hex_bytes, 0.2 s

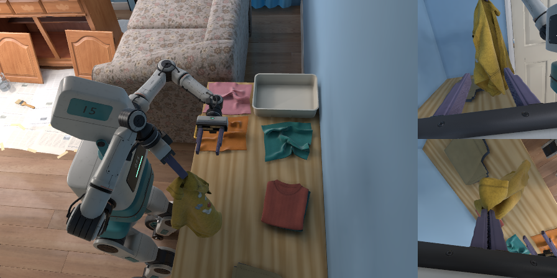R -199 991 618, 39 91 -14, -54 35 77, 3. L -143 1207 851, -14 0 -99, -99 0 14, 70. Base. Camera 1493, -9 79 60, 99 11 0

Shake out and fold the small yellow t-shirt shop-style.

7EF7DB81286C7766C2FFF7B27E5852800800800746800800800
